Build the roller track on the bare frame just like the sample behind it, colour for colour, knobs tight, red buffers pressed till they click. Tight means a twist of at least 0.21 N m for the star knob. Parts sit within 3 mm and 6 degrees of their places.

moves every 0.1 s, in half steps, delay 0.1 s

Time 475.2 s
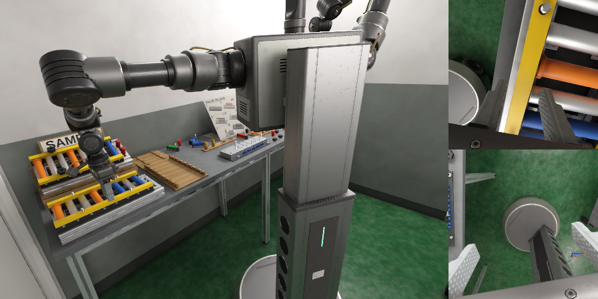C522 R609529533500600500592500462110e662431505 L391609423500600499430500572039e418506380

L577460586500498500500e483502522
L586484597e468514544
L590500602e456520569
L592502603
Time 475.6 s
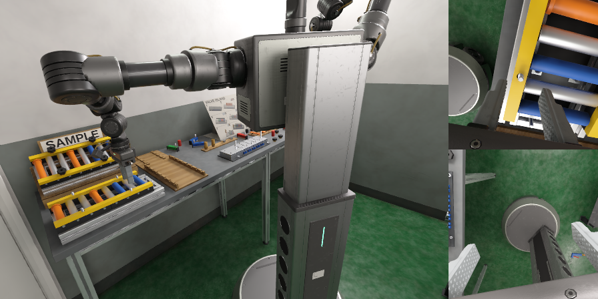C522 R609529533500600500592500462110e662430505 L407602440499600500430500571039e416505385

L591500601501498498500
L594500600
L592500599
L591500601
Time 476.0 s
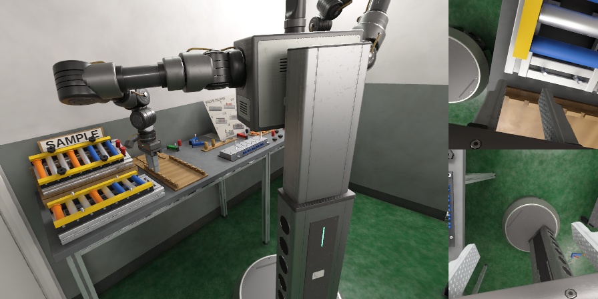C522 R609529533500600500592500462110e662430505 L425602460500600500429500571039e405509405

L590500602500498500500
L592500603e492522683
L591500601499498497500e511496686
L594500600501498498500e528472691
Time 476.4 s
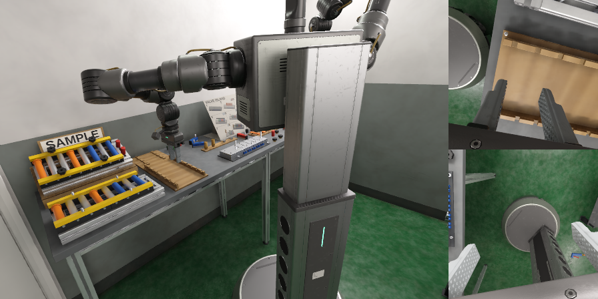C522 R609529533500600500592500462110e662430505 L443602480500600500429500570039e400515439

L591498601500498500500e547456691
L590498600500498500500e563464674
L591498601
L594500600
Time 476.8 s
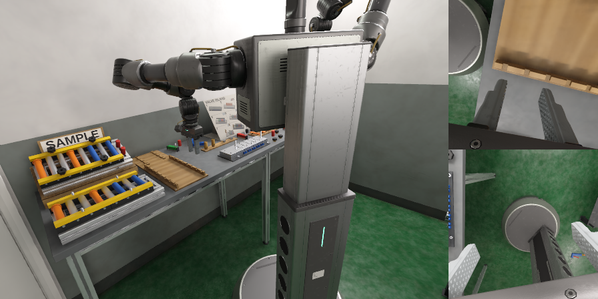C522 R609529533500600500592500462110e662430505 L461602501500600500428500569039e409508476

L592500599500498500500
L590500600
L591500601
L592500599501498498500e594498583
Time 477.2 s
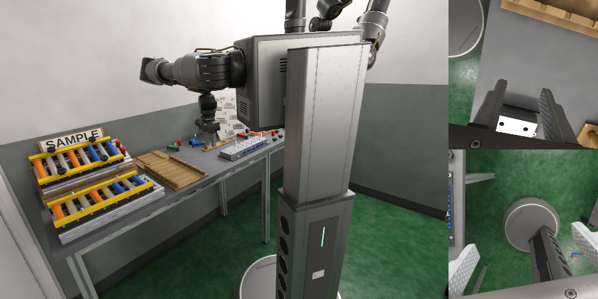C522 R609529533500600500592500462110e662430505 L480602521499600499427500568039e426508502

L591500598
L591498601
L588500598
L588500598
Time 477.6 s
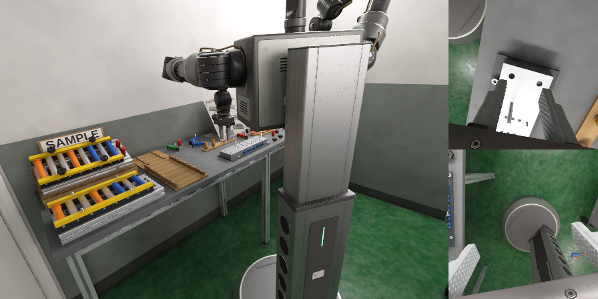C522 R609529533500600500592500462110e662430506 L498602541500600499426500567039e445508517

L582500589500498500500
L571498577e593498537
L557498565e581496526
L546498553503500499500
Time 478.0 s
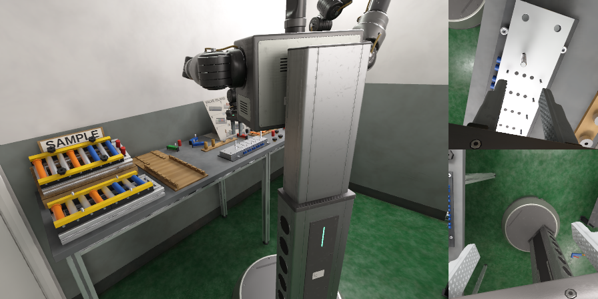C522 R609529533500600500592500462110e662430506 L514602558500600499426501567039e466509527

L530500537
L520502523
L508500513
hold
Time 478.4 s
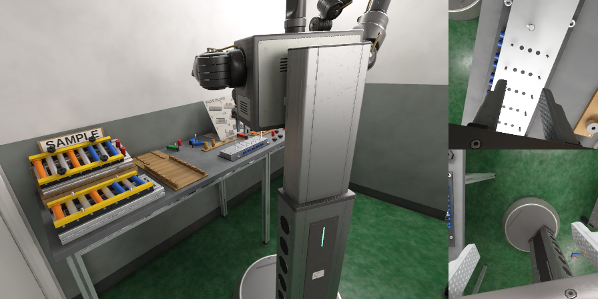C522 R609529533500600500592500462110e662430505 L520602565500600499426501567039e477510530

hold
hold
B502500496
B507500485
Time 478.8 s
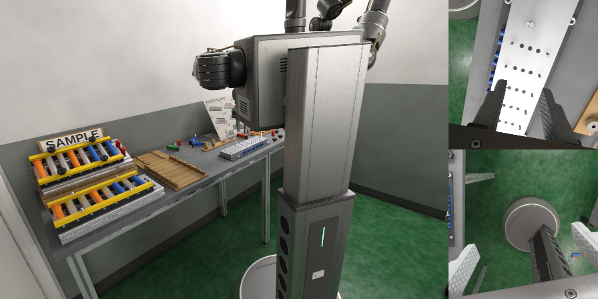C522 R609529533500600500592500462110e662430505 L520602566500600500426500567039e477510530

B514500468
R502500504 L503502502 B522499450
B528498436
R507502504 L507502504 B532498427
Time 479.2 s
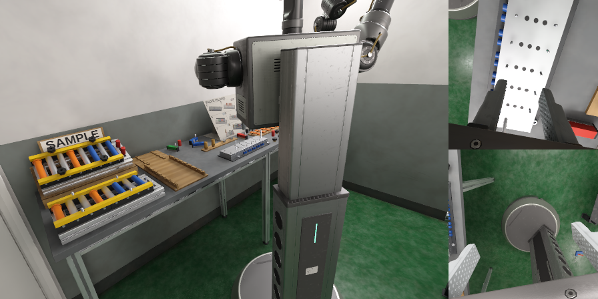C522 R616528534500600500588500453110e665430503 L531602575500600500432500574039e483510541

B532498425
B532497425
B530498429
L499498497 B526498442
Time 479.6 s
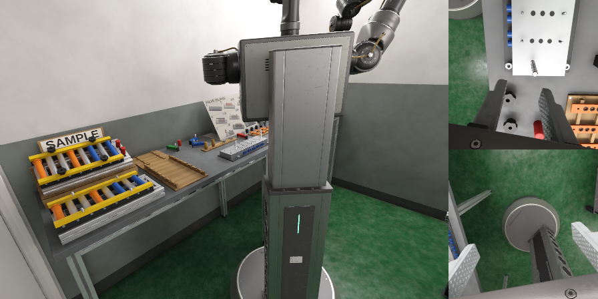C522 R633529534500600500576500436110e675431493 L559602592500600499449501586039e504510568

B520499455
B513499472
R495498497 L497498498 B505499489
R493498496 L492498497
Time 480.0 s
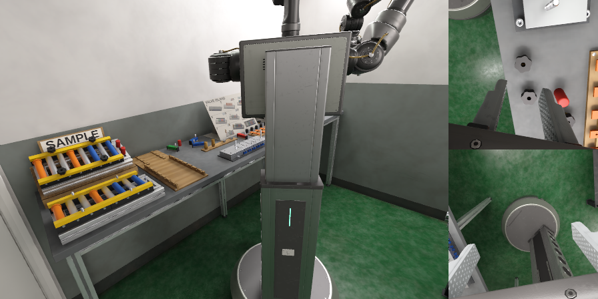C522 R643529533500600500569500427110e679431486 L575602599500600499459500591039e520510583

hold
hold
L502500501
hold
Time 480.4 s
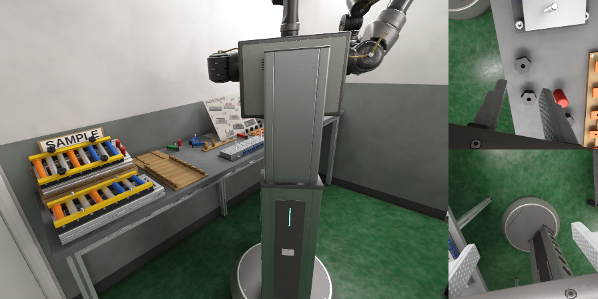C522 R642529532500600500569500427110e679430486 L574602598500600500459500591039e520510583

hold
hold
hold
hold
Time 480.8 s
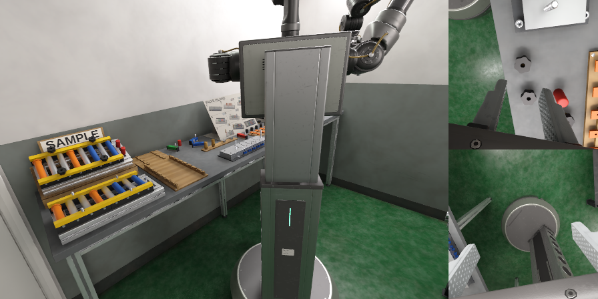C522 R642529532500600500569500428110e679430486 L574602599500600500459500591039e520510583

L500522500 B500500500
L500546500500502500500
L501580498
L503596499500502500500
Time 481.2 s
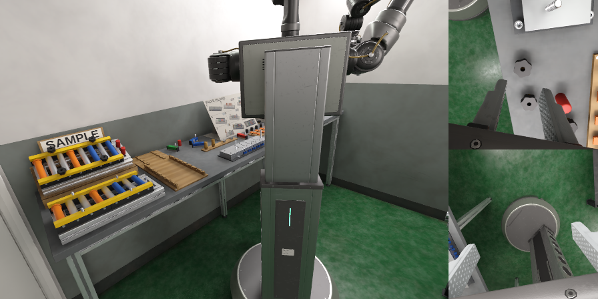C522 R642529532500600500569500428110e679430486 L574608599500600500460500592039e521513583

L499596497500502500500
L500578500
L500556500503502499500
L501538498
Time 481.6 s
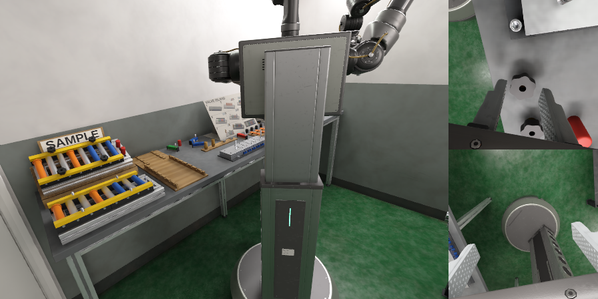C522 R642529532500600500569500428110e679430486 L574626599500600499461501592039e524525581

L501520498
hold
hold
L498500499500500500461
hold
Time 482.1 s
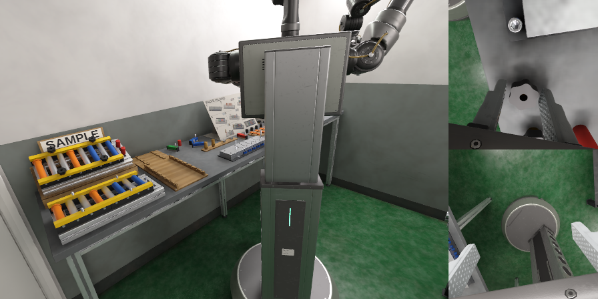C522 R642529532500600500569500428110e679430486 L574630598500600500461500592039e525529580

hold
hold
hold
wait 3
L499478502e497478505
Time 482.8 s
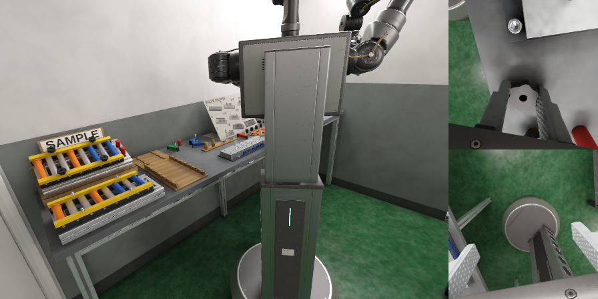C522 R642529532500600500569500428110e679430486 L574630598500600500461500592031e525529580

L496452499500498500500
L482418495500492500500
L462398484498486499500
L435396478498476499500e413428525
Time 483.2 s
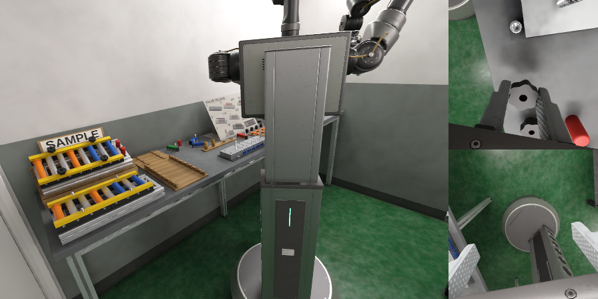C522 R642529532500600500569500428110e679430486 L573621598500600500459500591031e522523582

Re500502500 L409410470500468500500e400422519
L390436462499462502500e387438513
L378456456497458501500e375462502
L373478452497454501500e372486493
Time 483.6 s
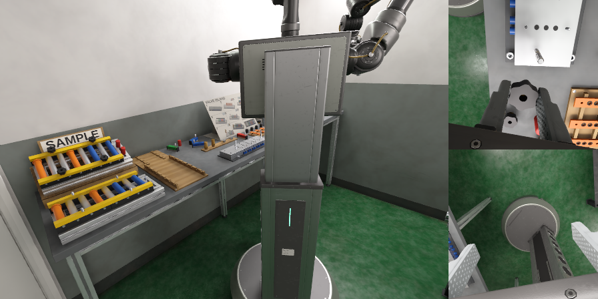C522 R642529532500600500569500427110e679431486 L557603592500600501442499582031e502508586

L372490454497452501500e372494486
L367500453497452501500
L369498454500452500500
L373500452500454500500
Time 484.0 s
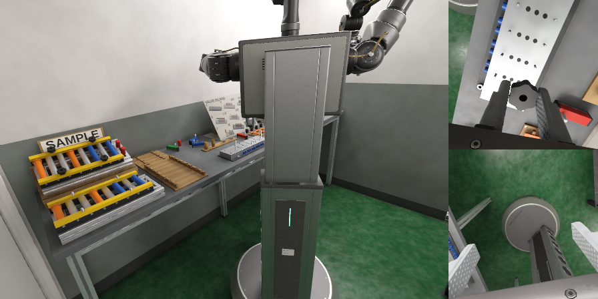C522 R642529532500600500569500428110e679430486 L531600583500600500419500559031e476507583

L372500450499454502500
L375500446499454502500e380498438
L377500446499452502500e378496427
L378500441500452500500e380502414
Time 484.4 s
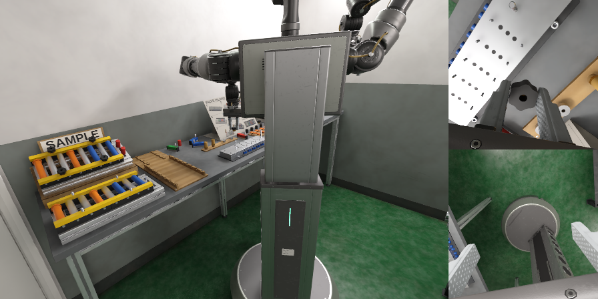C522 R642529532500600500569500428110e679430486 L506600573500600500405500530031e450508573

L379500440500454500500e383504399
L381500436499454502500e389502389
Re497502498 L381500433499454502500e398490375
L383500430499454502500e407484362
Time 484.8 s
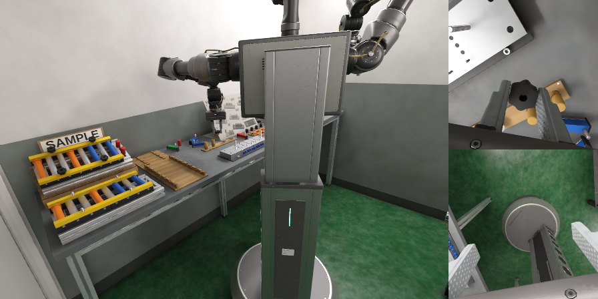C522 R642529532500600500569500428110e679430487 L481600561500600500400500497031e426508552

L388500426500454500500e414506342
L392498424500454500500e424530323
L393502420500454500500e440544314
L394502418500452500500e463528313
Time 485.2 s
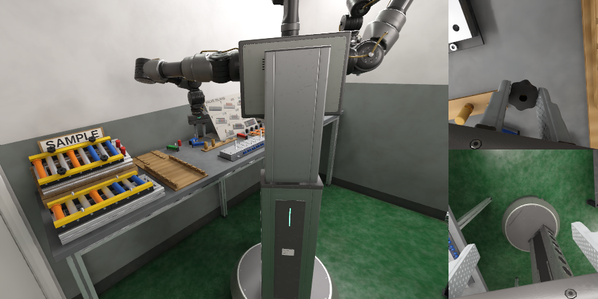C522 R642529532500600500569500428110e679430486 L459600546500600500406501465031e408509521

L393500415499452502500e480498320
Re501500503 L395498412499452502500e498466336
L398498411499454502500e512450351
L400498408501454503500
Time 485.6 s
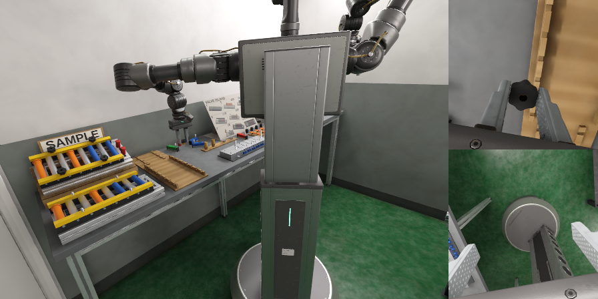C522 R642529532500600500569500427110e679430486 L437600529501600500423501437031e404510484

L404498406502454501500
L408500401500452500500
L410500398500452500500e544486392
L413500397499454502500e544490407
